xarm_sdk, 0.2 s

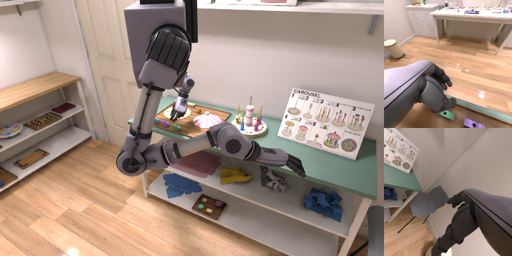R 380 -302 306, 36 -12 -92, 93 13 35, 96, tips 15 -12 123, 26 105 124, 5 106 125, -16 106 122, -40 102 103. L -45 460 118, -50 15 -85, -9 97 23, 28, tips 15 -25 124, 22 -68 125, 5 -68 125, -11 -40 66, -27 -38 59. Base. Camera 120 -934 885, -3 85 -52, 100 1 -4
right.set_servo_cartesian([379.7, -301.6, 306.5, 159.4, 8.9, 94.9])
right.set_gripper_position(850)
right.move_thumb(15.0, -12.1, 123.0)
right.move_index(25.9, 105.5, 124.4)
right.move_middle(5.0, 106.4, 125.3)
right.move_ring(-16.1, 106.2, 121.7)
right.move_little(-39.7, 102.0, 103.2)
left.set_servo_cartesian([-45.2, 460.0, 117.7, 165.1, -28.0, -167.3])
left.set_gripper_position(245)
left.move_thumb(15.0, -25.5, 124.1)
left.move_index(22.4, -67.9, 125.1)
left.move_middle(5.0, -68.5, 125.2)
left.move_ring(-11.3, -39.9, 65.8)
left.move_little(-27.1, -37.6, 59.4)
base.move(0.0, 0.0, 0.0)

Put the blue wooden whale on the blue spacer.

right.set_servo_cartesian([379.5, -301.8, 306.4, 159.4, 9.0, 94.8])
right.move_thumb(15.0, -12.0, 123.1)
right.move_index(25.9, 105.4, 124.4)
right.move_middle(5.0, 106.3, 125.3)
right.move_ring(-16.1, 106.2, 121.8)
left.set_servo_cartesian([-85.2, 500.6, 104.0, 170.0, -26.7, -183.4])
left.set_gripper_position(249)
left.move_thumb(15.0, -24.8, 124.1)
left.move_index(22.3, -67.2, 124.9)
left.move_ring(-11.5, -39.8, 65.0)
left.move_little(-27.1, -37.6, 59.3)
base.move(-0.1, 0.1, 0.0)
